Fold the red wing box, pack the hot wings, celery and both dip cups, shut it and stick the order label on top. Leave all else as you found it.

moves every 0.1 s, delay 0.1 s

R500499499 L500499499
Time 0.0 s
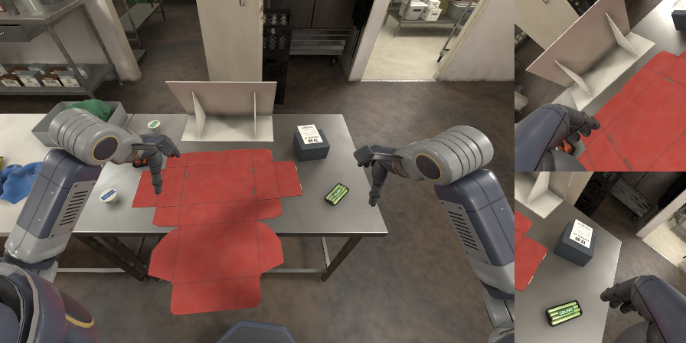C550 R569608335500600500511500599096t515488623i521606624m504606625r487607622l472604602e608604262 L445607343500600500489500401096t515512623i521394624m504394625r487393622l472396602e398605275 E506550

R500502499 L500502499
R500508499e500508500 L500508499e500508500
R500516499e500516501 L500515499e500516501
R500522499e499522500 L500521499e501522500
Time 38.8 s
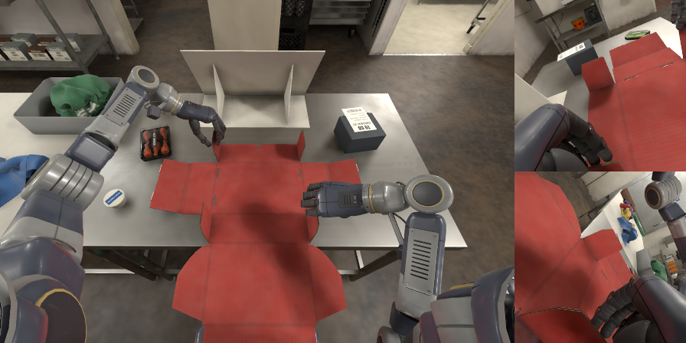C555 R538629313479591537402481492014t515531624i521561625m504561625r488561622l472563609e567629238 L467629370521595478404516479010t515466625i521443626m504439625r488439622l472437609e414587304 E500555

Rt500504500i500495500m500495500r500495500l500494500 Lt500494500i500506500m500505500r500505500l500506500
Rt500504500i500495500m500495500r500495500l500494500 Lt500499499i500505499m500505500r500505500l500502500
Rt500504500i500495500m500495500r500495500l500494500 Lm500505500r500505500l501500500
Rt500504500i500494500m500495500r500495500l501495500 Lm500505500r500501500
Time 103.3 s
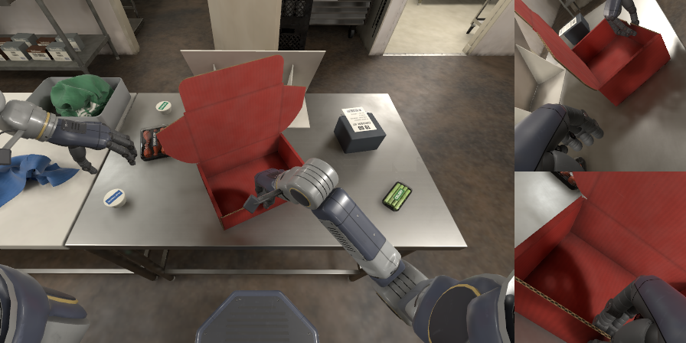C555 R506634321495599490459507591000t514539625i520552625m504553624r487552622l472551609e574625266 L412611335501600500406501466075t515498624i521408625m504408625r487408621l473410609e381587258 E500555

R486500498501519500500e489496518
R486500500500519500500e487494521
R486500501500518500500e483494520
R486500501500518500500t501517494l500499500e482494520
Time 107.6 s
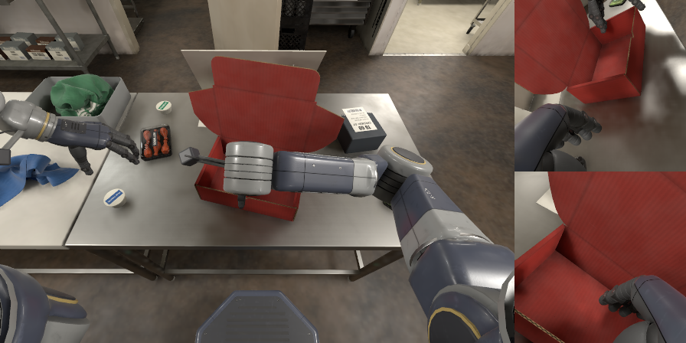C555 R498614323491600496517505598093t515493624i520600626m504600625r488601622l472601604e571586311 L412611335501600500406501466093t515507624i521399626m504400625r487399621l472400605e382587258 E500555

R554499498500483499500e573494461
R553499498501483499500
R553499500501483499500e560507436 L500500495500498500500
R552499502501484499500 L500501489499495500500
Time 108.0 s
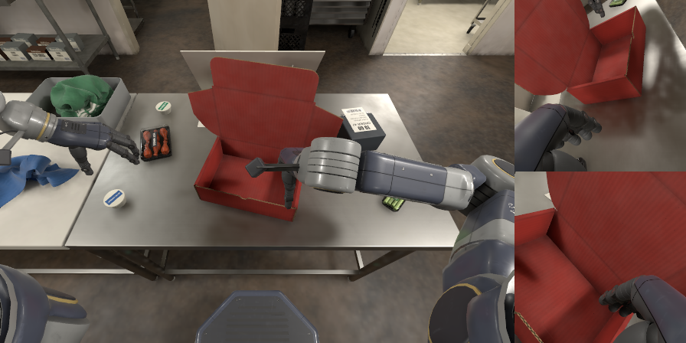C555 R521614322494600495491505599093t515493624i520600626m504600625r488601622l472601604e603581295 L412611335501600500406501466093t515507624i521399626m504400625r487399621l472400605e381587258 E500555

R551499505501484499500 L500501484499493499500
R550500507501484498500 L500501482499492499500
R549500510502485499500 L500501481498491499500
R548500513502485499500 L500501480498491498500
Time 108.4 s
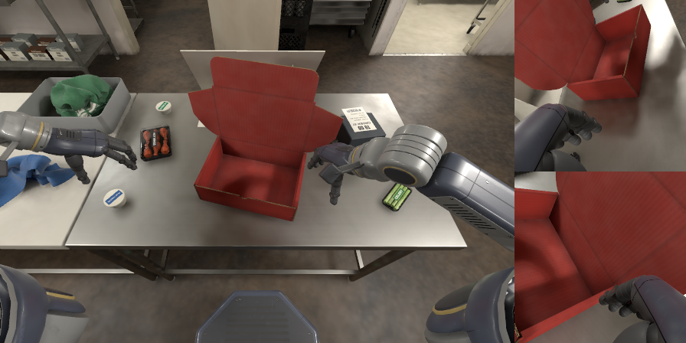C555 R546613325497600495464503593093t515493624i520600626m504600625r488601622l472601604e622582260 L412612328502600499411501455093t515507624i521399626m504400625r487399621l472400605e382591249 E500555

R545500515501486499500e508493471 L500501480498491498500
R543499516501486499500 L500502480498491499500
R541499518501486499500 L500502481498491499500e505506478
R540500519501487499500 L500502480498491498500e506505478
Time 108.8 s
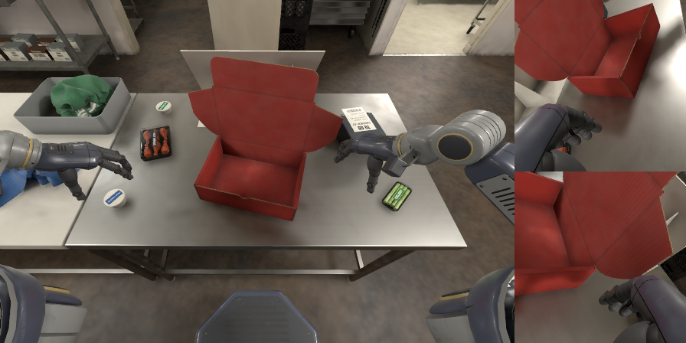C555 R563613331498600496447502585093t515493624i520600626m504600625r488601622l472601604e624580251 L411612320504600497417502444093t515507624i521399626m504400625r487399621l472400605e384594242 E500555

R539500520502488500500 L500501480498491498500
R538500520502488500500 L500501480498491499500
R537500520501488499500 L500502480498491499500
R537500521501487499500 L500502480498491499500
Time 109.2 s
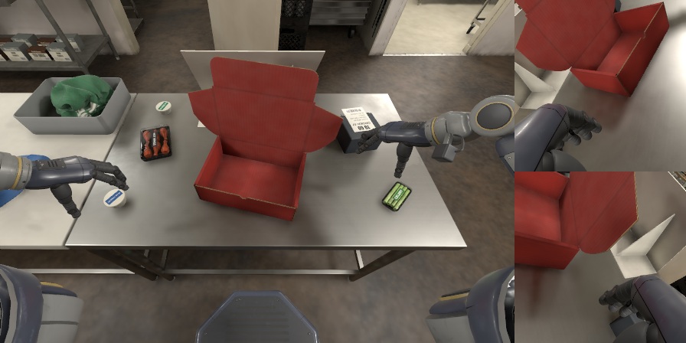C555 R581613340498600498432500573093t515493624i520600626m504600625r488601622l472601604e624580253 L411613312507600495426502433093t515507624i521399626m504400625r487399621l472400605e387597232 E500555

R537500521501487499500e499491523 L499501480498491499500e514512483
R537499521501488499500e498488525 L499501481498491498500e524527495
R535499519502489499500e496489525 L500501483499492498500e530534507
R531500516502490499500e495490524 L500502485498493499500e528530510
